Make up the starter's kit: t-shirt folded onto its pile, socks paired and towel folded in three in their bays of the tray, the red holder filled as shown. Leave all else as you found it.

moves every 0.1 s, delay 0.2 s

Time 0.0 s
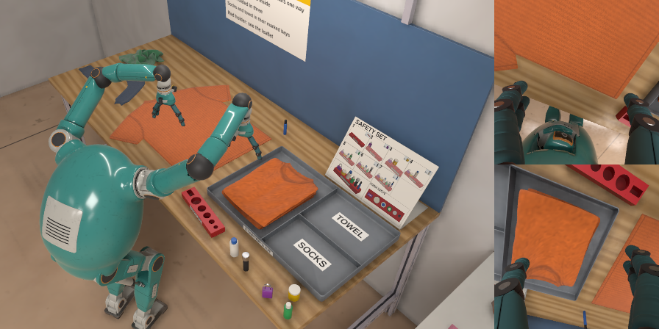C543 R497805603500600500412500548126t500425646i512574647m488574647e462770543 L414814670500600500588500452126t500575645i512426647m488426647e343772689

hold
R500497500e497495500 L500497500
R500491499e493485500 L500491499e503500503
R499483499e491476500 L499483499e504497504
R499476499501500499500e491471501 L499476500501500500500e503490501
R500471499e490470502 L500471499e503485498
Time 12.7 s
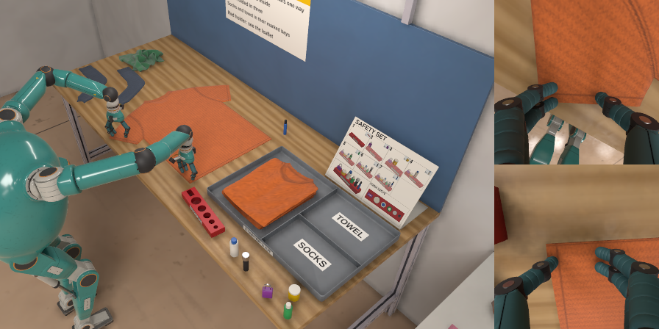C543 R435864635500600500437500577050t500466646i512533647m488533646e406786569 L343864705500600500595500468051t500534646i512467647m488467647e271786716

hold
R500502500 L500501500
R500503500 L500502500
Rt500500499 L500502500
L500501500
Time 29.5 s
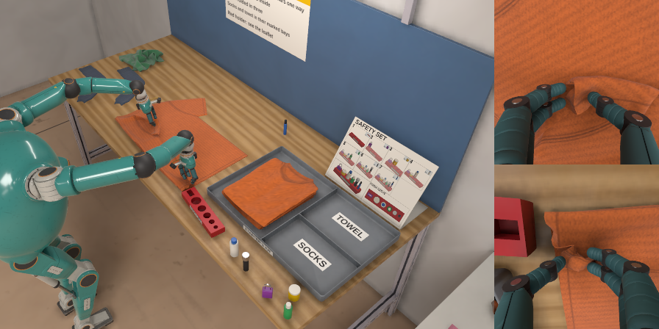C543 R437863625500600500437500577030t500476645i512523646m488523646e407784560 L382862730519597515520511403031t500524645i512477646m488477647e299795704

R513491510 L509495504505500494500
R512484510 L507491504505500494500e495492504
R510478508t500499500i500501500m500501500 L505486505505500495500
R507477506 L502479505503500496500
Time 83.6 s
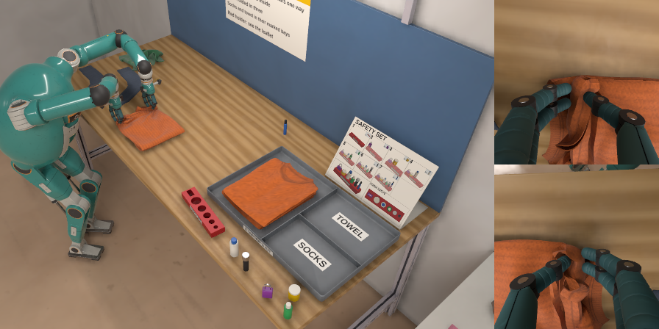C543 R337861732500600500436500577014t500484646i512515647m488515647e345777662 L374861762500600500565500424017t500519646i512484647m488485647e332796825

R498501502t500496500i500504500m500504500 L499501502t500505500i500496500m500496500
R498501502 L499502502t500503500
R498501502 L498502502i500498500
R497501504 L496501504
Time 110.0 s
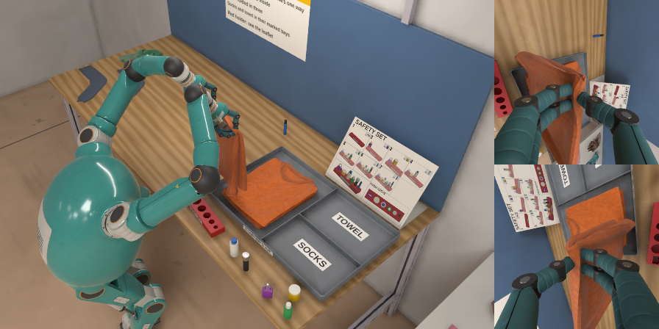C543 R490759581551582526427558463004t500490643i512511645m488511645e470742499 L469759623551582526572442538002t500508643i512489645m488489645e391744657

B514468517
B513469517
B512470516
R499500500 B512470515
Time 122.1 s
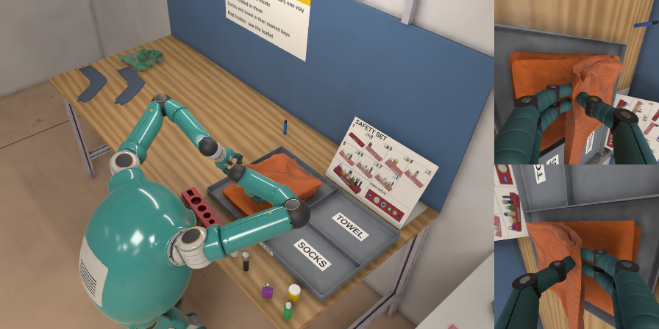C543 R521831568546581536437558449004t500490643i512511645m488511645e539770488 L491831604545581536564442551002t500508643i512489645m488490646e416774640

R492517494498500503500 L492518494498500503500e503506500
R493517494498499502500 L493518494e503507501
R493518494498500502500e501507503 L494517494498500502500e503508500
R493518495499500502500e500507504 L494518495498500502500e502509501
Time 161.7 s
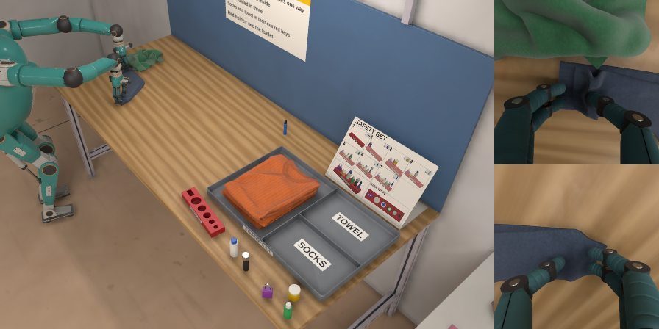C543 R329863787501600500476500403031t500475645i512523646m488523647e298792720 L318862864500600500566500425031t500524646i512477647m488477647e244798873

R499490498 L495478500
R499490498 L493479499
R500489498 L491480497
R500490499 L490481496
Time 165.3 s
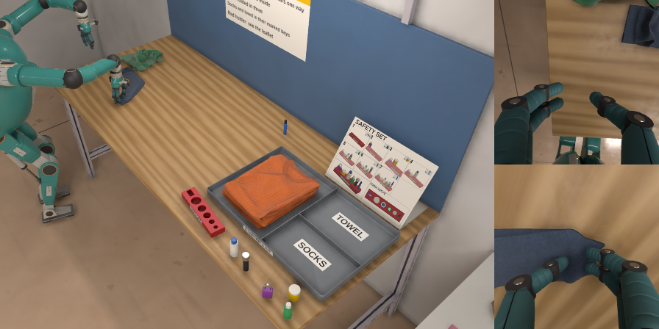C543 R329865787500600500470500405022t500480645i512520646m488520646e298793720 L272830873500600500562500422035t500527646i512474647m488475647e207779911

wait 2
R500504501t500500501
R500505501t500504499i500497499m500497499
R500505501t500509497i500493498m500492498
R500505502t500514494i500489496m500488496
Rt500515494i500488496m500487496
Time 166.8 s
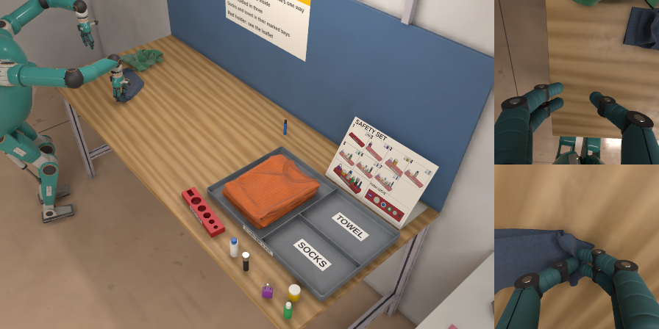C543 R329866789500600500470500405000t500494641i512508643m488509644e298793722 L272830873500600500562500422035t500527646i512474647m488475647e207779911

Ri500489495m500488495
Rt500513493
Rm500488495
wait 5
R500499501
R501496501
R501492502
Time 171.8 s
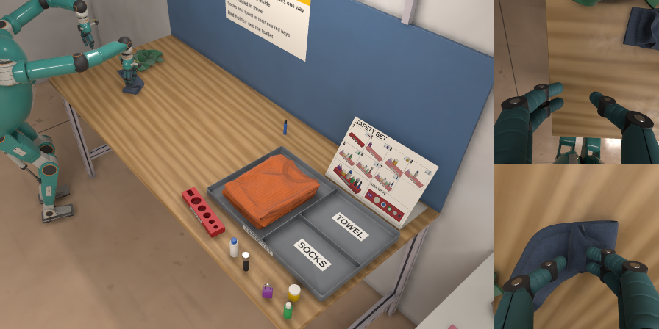C543 R339856820500600500470500405028t500477645i512522647m488522647e295794759 L272830873500600500562500422035t500527646i512474647m488475647e207779911

R501490504
R500487499m500501500
R499486495
R499491496
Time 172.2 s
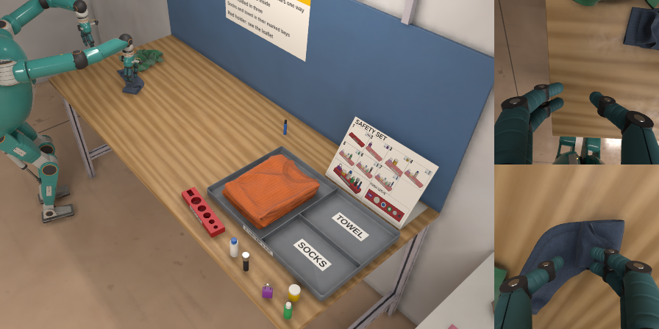C543 R340853823500600500470500405035t500473646i512525647m488525647e294793764 L272830873500600500562500422035t500527646i512474647m488475647e207779911

R499497499
R500500500
hold
R500500499t500501500
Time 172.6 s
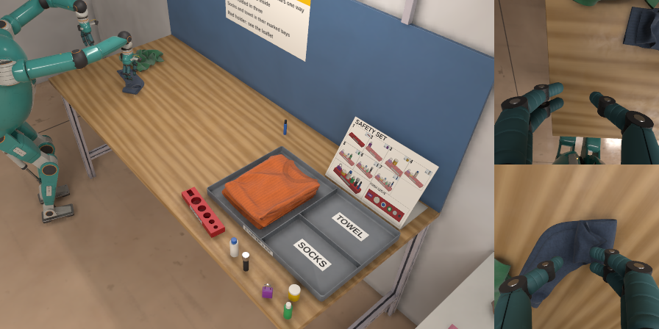C543 R339849822500600500470500405036t500473646i512526647m488526647e294790762 L272830873500600500562500422035t500527646i512474647m488475647e207779911

R499500495502500499500
R498501489505501498500i500499500m500499500
R496504484508502498500t500504499i500496499m500496499
R494506480510502498500t500502500i500497500m500497500e509499449
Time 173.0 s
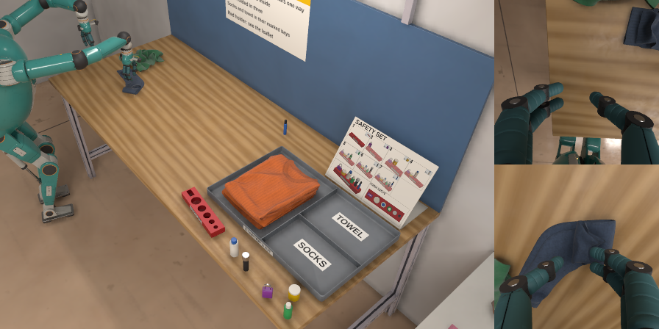C543 R339849820501600502469503405035t500474646i512526647m488526647e295790759 L272830874500600500562500422035t500527646i512474647m488475647e207779911

R494508479510502497500t500503499i500498499m500497499
R494510480509502497500t500499500i500501500m500501500
R493514483506501499500t500500501i500500501m500500501
R494516486t500500501i500500501m500500501
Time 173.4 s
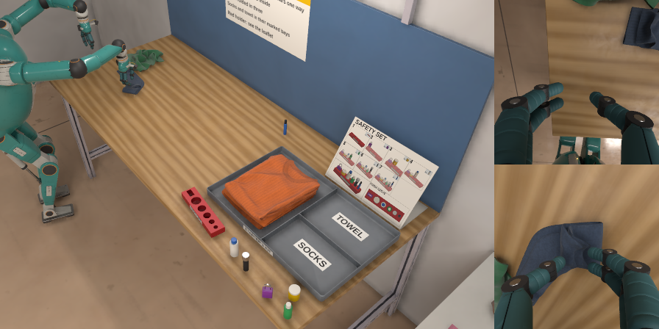C543 R337853811507598518467519408029t500476645i512523646m488523646e299791734 L272830873500600500562500422035t500527646i512474647m488475647e207779911

R497518491
R499518496
R499515500
R500510501
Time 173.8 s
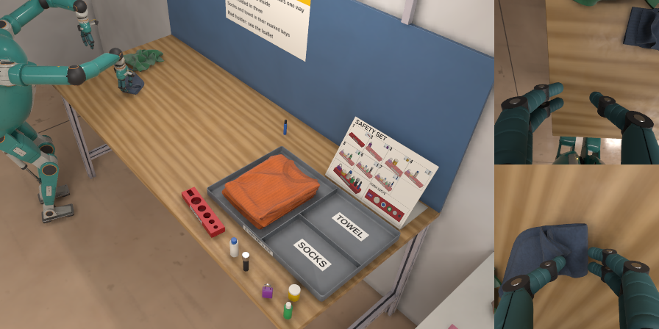C543 R335860807507598520467521408030t500476646i512523647m488523647e299793728 L272830873500600500562500422035t500527646i512474647m488475647e207779911

R501505500
hold
hold
Rt500499500
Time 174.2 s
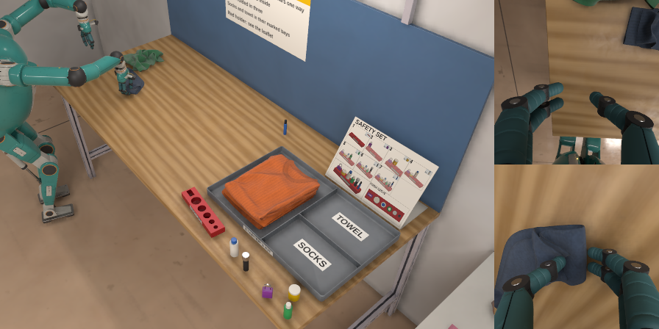C543 R335864807507598520467521408029t500476646i512523647m488523647e299795729 L272830873500600500562500422035t500527646i512474647m488475647e207779911

hold
R500502500
R500503500
R500503500
Rt500500499
hold
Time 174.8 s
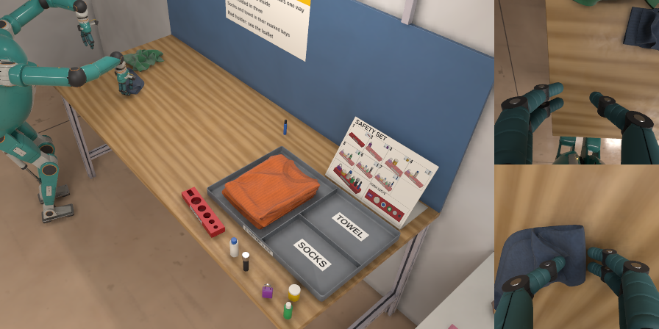C543 R335864807507598520467521408030t500476646i512523647m488523647e299796729 L272830873500600500562500422035t500527646i512474647m488475647e207779911

hold
R500503500
R500504500m500501499
Ri500501500
Rt500500501i500501500
hold
hold
Rm500500501
R500504500i500502501
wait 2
R500505501t500502499i500500501m500499500
R500505502t500506498i500497499m500496499
R501506503t500512496i500492498m500492498
R501505503t500513496i500491498m500491498
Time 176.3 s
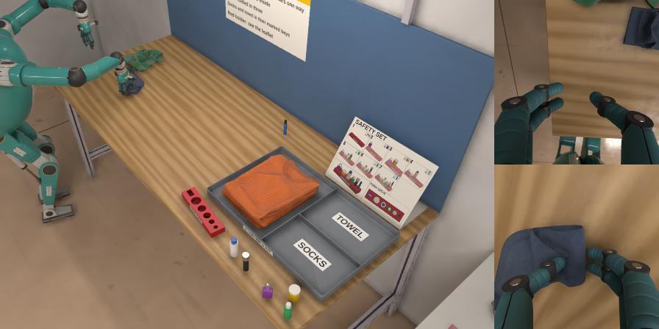C543 R335865807507598519467521408029t500476645i512522646m488522646e299796729 L272830873500600500562500422035t500527646i512474647m488475647e207779911

R500504502t500517493i500488496m500487496
R500503501t500517494i500487496m500487496
R500503501i500489497m500489497
R500503501t500511496i500490497m500491497
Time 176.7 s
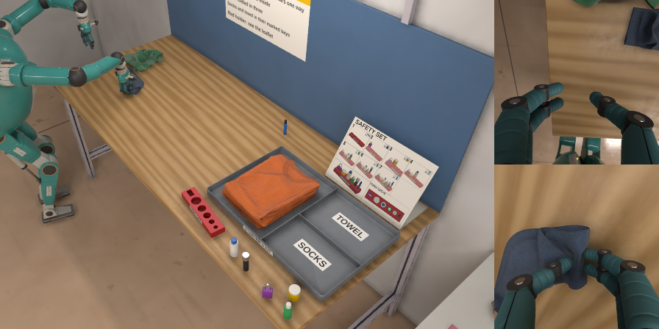C543 R336865808507598520467521408009t500488641i512514644m488514644e299796730 L272830873500600500562500422035t500527646i512474647m488475647e207779911

R501503502t500512495m500490497
R501503502i500489496
R501503502t500512495m500490496
R500503502t500513494i500488496m500489496
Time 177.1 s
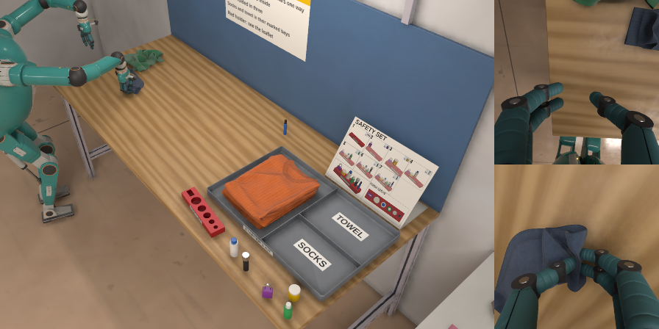C543 R336865809507598520467521408002t500492641i512511644m488510644e299797731 L272830873500600500562500422035t500527646i512474647m488475647e207779911

hold
R500504501
hold
Ri500488495
Rt500514494
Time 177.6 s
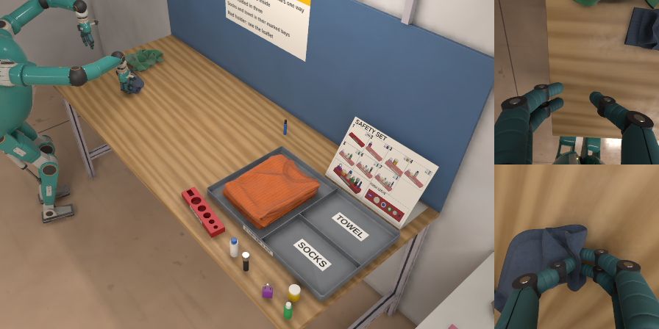C543 R336865810507598520467521408002t500492642i512511644m488510644e299797732 L272830873500600500562500422035t500527646i512474647m488475647e207779911

hold
hold
Ri500487495m500488495
Rt500514493
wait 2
R500501501499499500500i500486495
R500497501
R500493503499498501500
R501488504498498501500t500515493m500487495
R501486505498498500500
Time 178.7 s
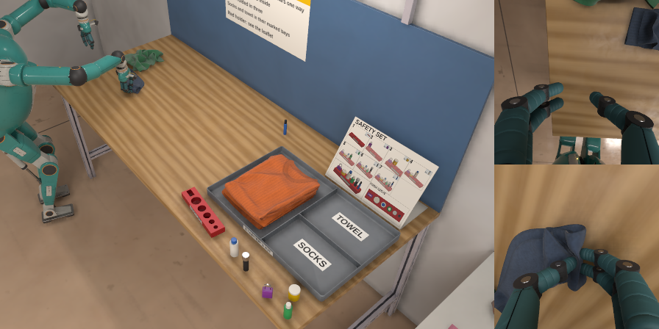C543 R336864810507598519467520408002t500492642i512511645m488510645e299796732 L272830873500600500562500422035t500527646i512474647m488475647e207779911

R501487505498498500500
R503487506498496498500t500516492i500486494
R503487508498494497500m500486494
R503488509498492497500i500485494
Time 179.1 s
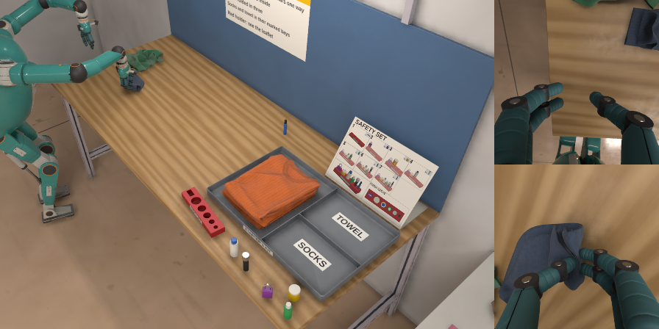C543 R337859812506598517470518406001t500492643i512511645m488510645e299794735 L272830873500600500562500422035t500527646i512474647m488475647e207779911

R504489510498492497500
R504490511498493496500
R503491511498493496500
R502492512498492496500
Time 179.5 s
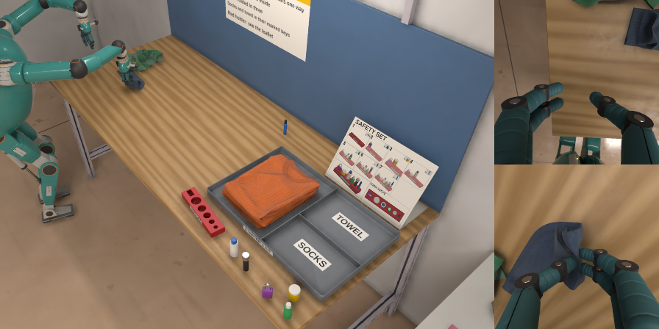C543 R338853815509599514481516403001t500492643i512511646m488510645e299791740 L272830873500600500562500422035t500527646i512474647m488475647e207779911

R501494513499492496500
R501494513500492496500
R500495514500492496500
R498495515499491496500
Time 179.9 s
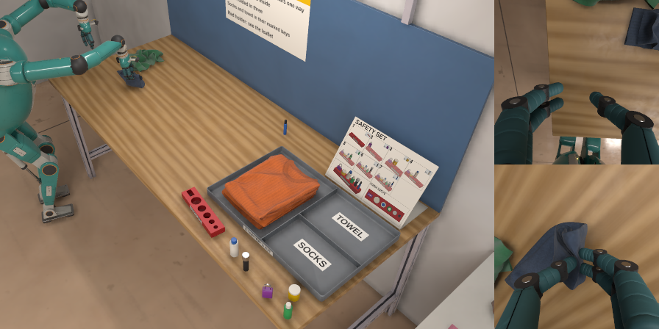C543 R339849821513598513494514401001t500492643i512511646m488510645e298789746 L272830873500600500562500422035t500527646i512474647m488475647e207779911

R497496516499491496500
R497497515500492496500
R496499514500491496500
R495501512498490495500
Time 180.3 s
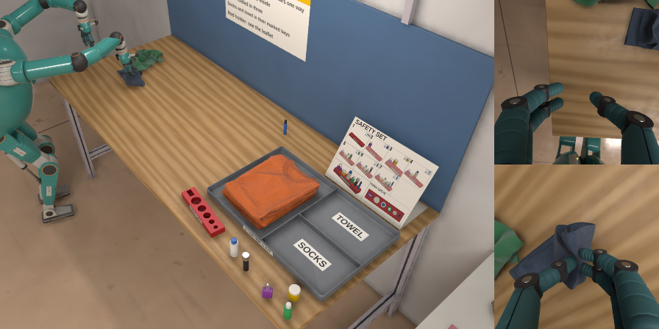C543 R339847827517598514508513401001t500492643i512511646m488509645e297788751 L272830873500600500562500422035t500527646i512474647m488475647e207779911

R494502512497488495500
R493505513497488495500
R493507513498488495500t500516492
R492508512498487495500
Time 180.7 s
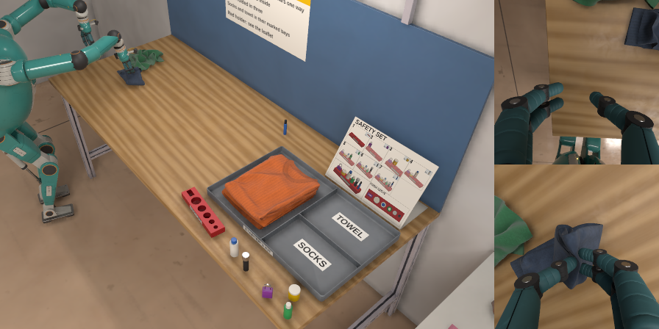C543 R337847833521597514524509403000t500492643i512510646m488509645e296788755 L272830873500600500562500422035t500527646i512474647m488475647e207779911

R493508511497488494500
R493509511497490495500m500486494
R494509511496492496500
R495510510496493497500
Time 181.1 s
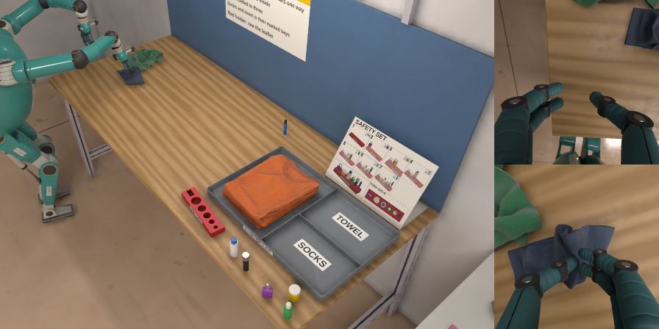C543 R334851838526595515542502409000t500493643i512510646m488509645e295789759 L272830873500600500562500422035t500527646i512474647m488475647e207779911

R494510510496493497500
R495511508497494497500
R496510507497495497500
R497508505498496498500
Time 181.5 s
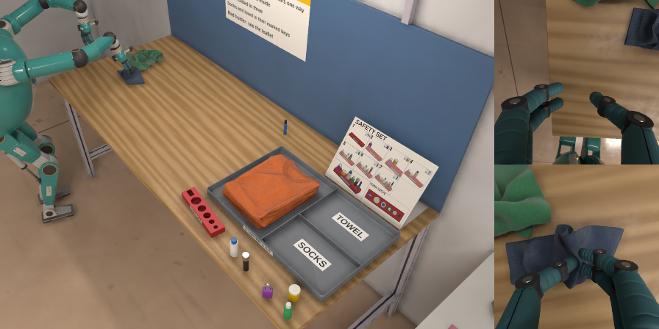C543 R332855843530595512552495415000t500493643i512510646m488509645e293791764 L272830873500600500562500422035t500527646i512474647m488475647e207779911

R498505503499497498500
R499503502
R499501501
hold
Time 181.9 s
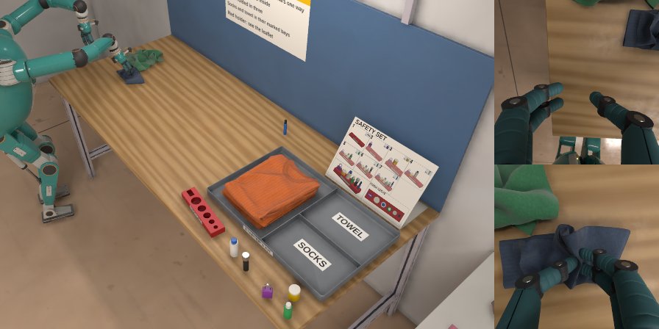C543 R330858845533594511557490418000t500493643i512510646m488509645e292793767 L272830873500600500562500422035t500527646i512474647m488475647e207779911

hold
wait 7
R499500501m500487494
R499500502t500508496i500491496m500493497
R498500503t500497501i500500499m500502500
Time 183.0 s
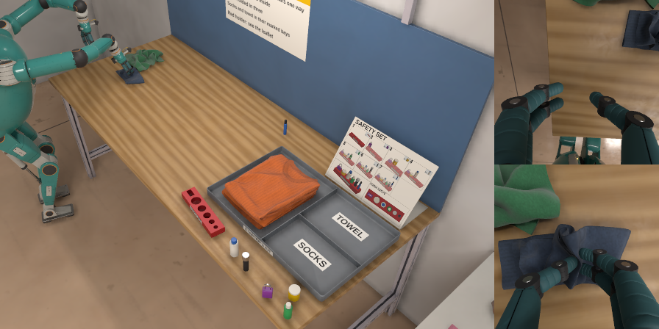C543 R330858845533594511557490419000t500493643i512510646m488509645e292793767 L272830873500600500562500422035t500527646i512474647m488475647e207779911

R497500504t500491502i500505501m500507501
R497500504t500487502i500509501m500510501
R497500505t500490502
R496500506t500492501i500507501m500507501
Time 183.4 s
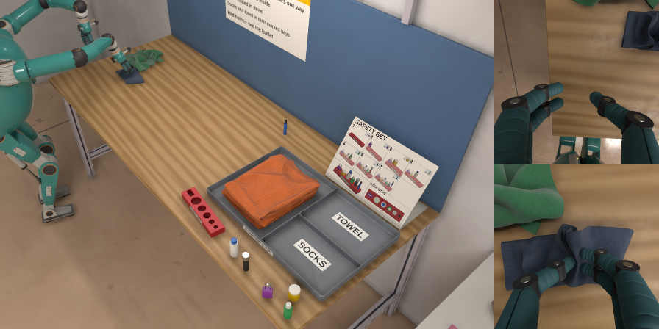C543 R329858847533594511557490419008t500487644i512513646m488513646e292793768 L272830873500600500562500422035t500527646i512474647m488475647e207779911

R494500507i500504500
R494500508t500496500i500504500m500504500
R495500508t500497500i500503500m500504500
R494500508i500503500
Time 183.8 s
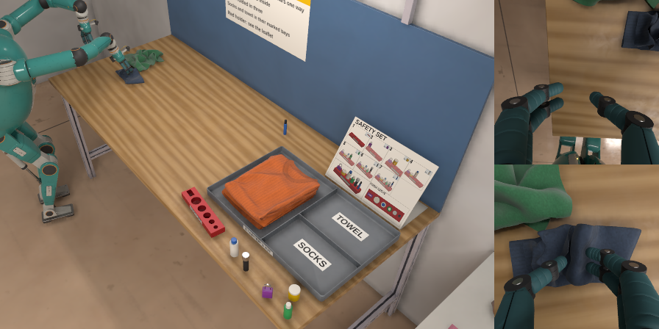C543 R327858850533594511557490419026t500478646i512521647m488521647e291793771 L272830873500600500562500422035t500527646i512474647m488475647e207779911

R494499508
R495497508
R495495508
R496490505
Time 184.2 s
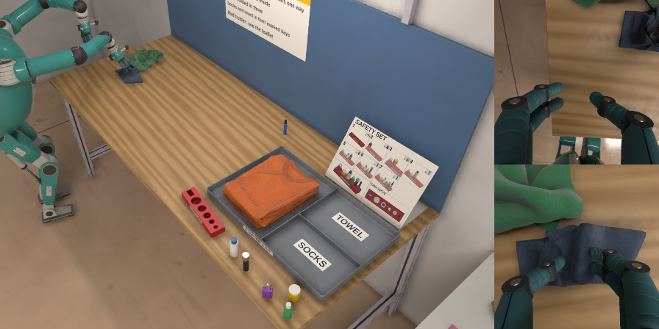C543 R325858853533594511557490419031t500475646i512524647m488524647e289793774 L272830873500600500562500422035t500527646i512474647m488475647e207779911

R499483502
R503476496
R507473489
R512476483
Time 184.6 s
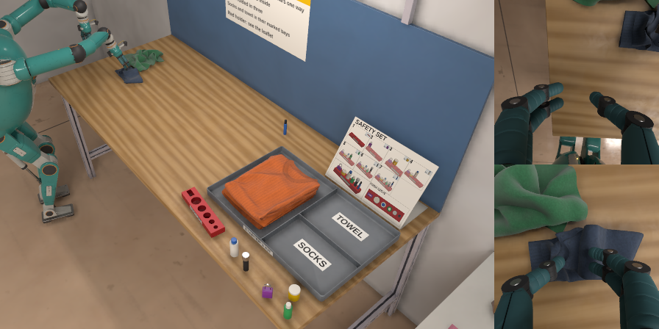C543 R323852855533594511557490419032t500475646i512524647m488524647e288791776 L272830873500600500562500422035t500527646i512474647m488475647e207779911

R515483481
R510492487
hold
R500500500
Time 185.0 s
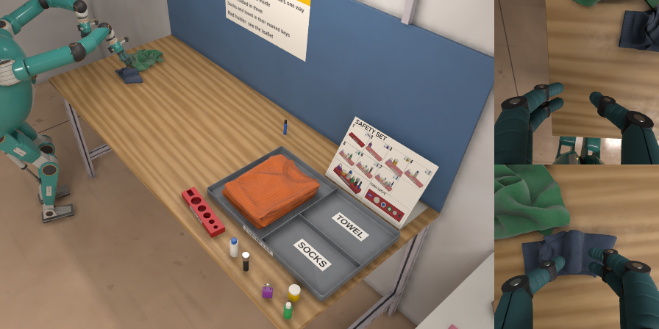C543 R329843848533594511557490419032t500475646i512524647m488524647e291785769 L272830873500600500562500422035t500527646i512474647m488475647e207779911

hold
R500499499
R500498494500502501500 L502500498
R500496488500505502500 L505501497i500501500
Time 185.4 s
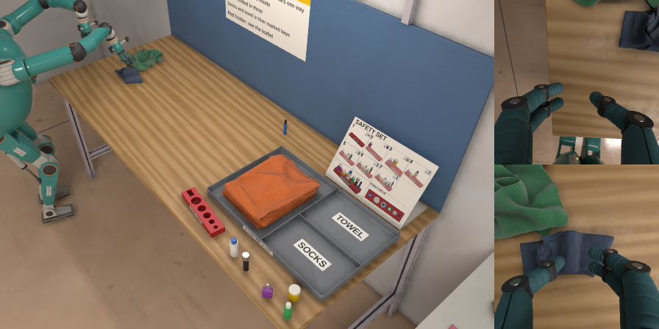C543 R329843847533594511557490419032t500475646i512524647m488524647e291785768 L272830873500600500562500422035t500527646i512474647m488475647e207779911

R500493480501508504500 L507503495501500501500
R499491475502511505500 L509503494502500501500m500501500
R499490471502512505500 L510503493
R500490470501512505500 L510503492501500501500t500499500
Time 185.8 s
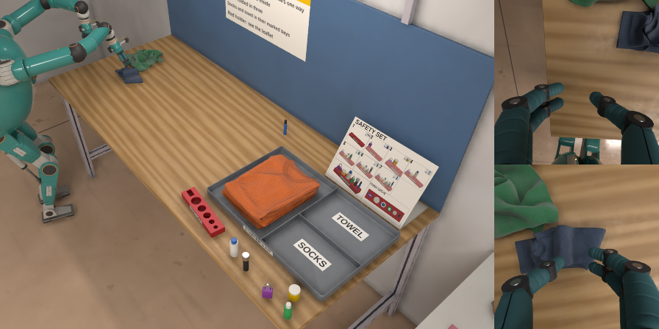C543 R329841841530595509550493414032t500475646i512524647m488524647e293783764 L274831872499600501562501422035t500527646i512475647m488475647e210780910

R500490470501513505500e505490474 L510504493502500501500
R499490469502513506500 L510504493502500501500i500502500m500501500
R499489469502513506500 L510503493501500501500t500499500i500501500
R500490469501513505500t500501500i500499500m500499500 L510503492501500501500t500499500i500502500
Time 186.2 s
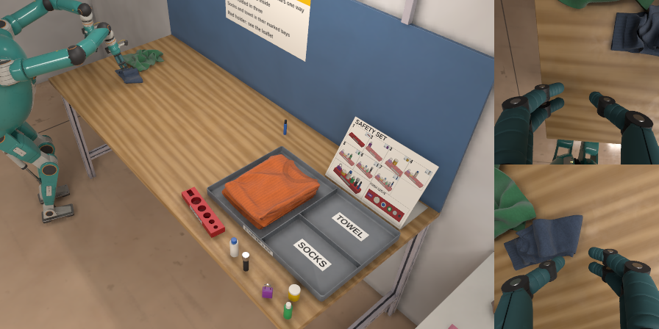C543 R328836827525597507533499405032t500475646i512524647m488524647e296780752 L278833869498600503562504422034t500526646i512475647m488475647e215780907

R500489470501513505500 L511503492501500501500i500501500
R499489470502512506500 L510504493501500501500
R500491472502511505500 L509504493502500501500
R500492475501510504500 L508503494t500499500m500501500
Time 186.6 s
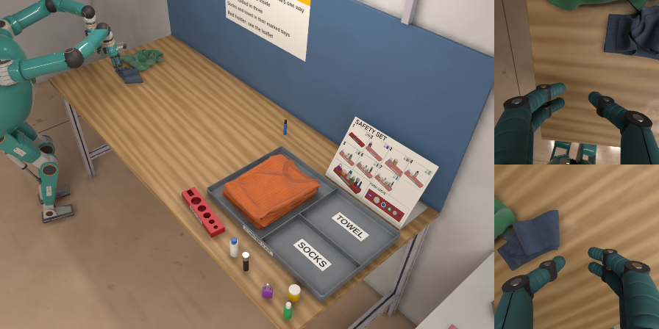C543 R328831814518598506513504401030t500476646i512523647m488523647e298777739 L283834865496600505562506422032t500525646i512477647m488476647e221781902

R499493481500508504500 L507501496501500500500
R500495488500506503500 L505501497
R500498494
hold
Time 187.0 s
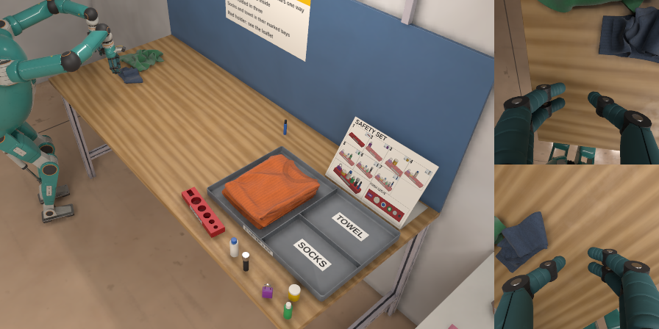C543 R327828804513599506499506400030t500476646i512523647m488523647e297775730 L286835863495600507562509422031t500524646i512477647m488477647e225782899

hold
hold
B501498501
B504494506
B508488512
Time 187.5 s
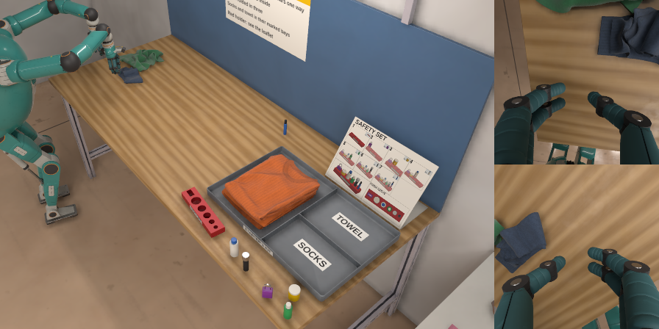C543 R327828803513599506498506400030t500476646i512523647m488523647e297775728 L287835863495600507562508422030t500524646i512477647m488477647e226782898

B513481518
B517476523
B519472527
B521469529
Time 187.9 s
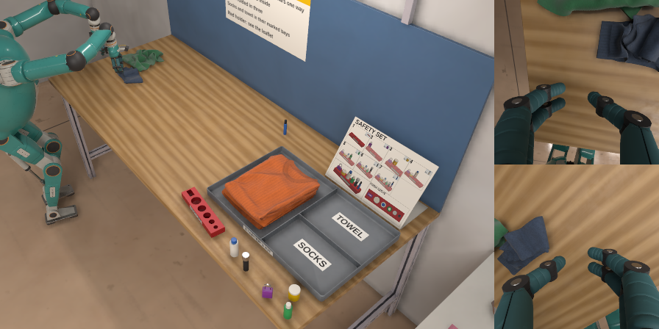C543 R332828805513599506502506400030t500476646i512523647m488523647e304775729 L289835863495600506565508425030t500524646i512477647m488477647e227782897

B523467531
B523467532
B522468531
B521470529
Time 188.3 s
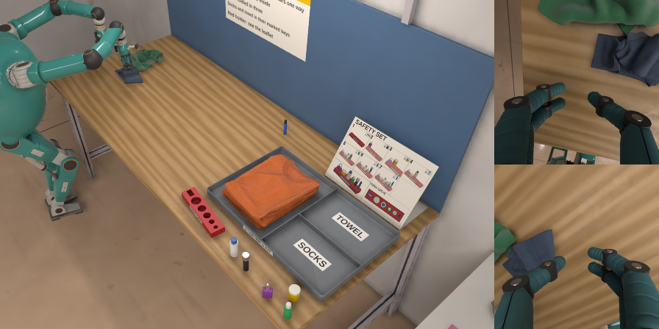C543 R344828811512599507511506401030t500476646i512523647m488523647e322775733 L296835865494600506572508431030t500524646i512477647m488477647e230782893

B519473526
B515478522
B511483516
B507489510
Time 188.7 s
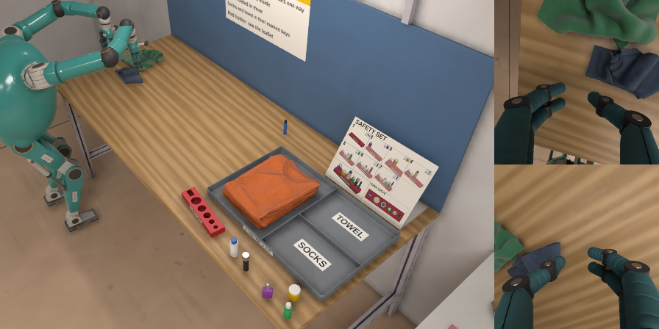C543 R356828818511599508520506402030t500476646i512523647m488523647e343775739 L303835867493600505578509438030t500524646i512477647m488477647e235782888

B503496505
hold
hold
hold
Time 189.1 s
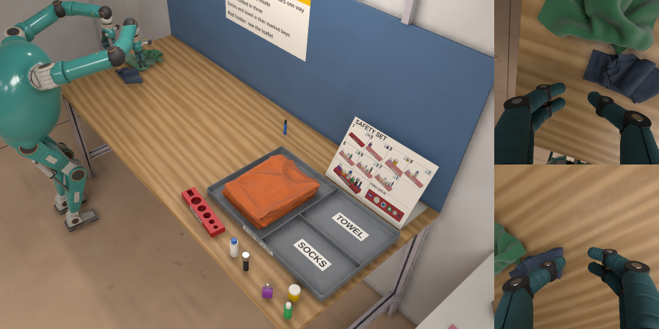C543 R358828820511599508522506403030t500476646i512523647m488523647e347775740 L304835868493600505579509440030t500524646i512477647m488477647e236782887

hold
R500500495500503501500 L504502496500501500500
R498499489500506501500 L507503493
R497499482500509501500 L511505489501502501500
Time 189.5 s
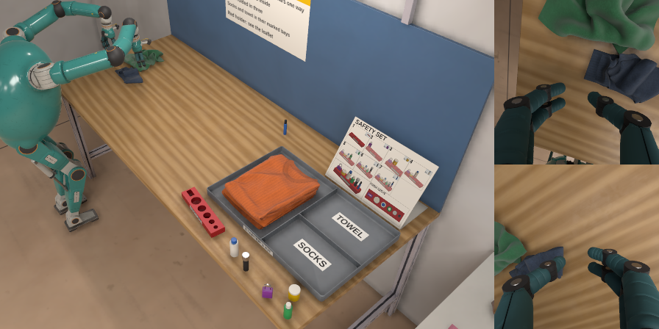C543 R357828819511599508520506402030t500476646i512523647m488523647e347775740 L304836867493600505579508439030t500524646i512477647m488477647e236782887

R497499477499512502500 L515506485501504501500
R497499475499514503500 L517508483500504500500
R496498474499514502500 L517508483500504500500
R496498474499514502500 L516508483501504501500
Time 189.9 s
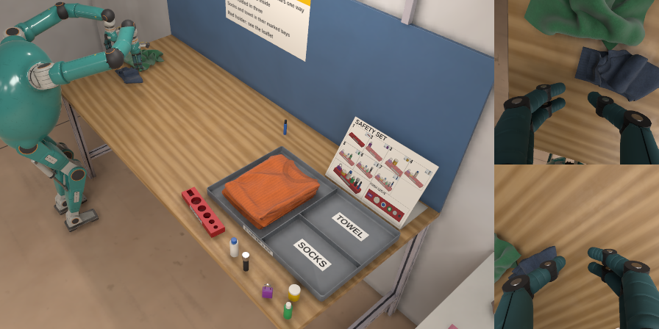C543 R356828811510599506506506400030t500476646i512523647m488523647e347774734 L309838862493600506576510436030t500524646i512477647m488477647e241783884

R496498474499515503500 L517508482501504501500
R496499473499515503500 L518508482501504500500
R496499473499514502500 L518508482501504500500
R496499474499514502500 L517508483501504500500
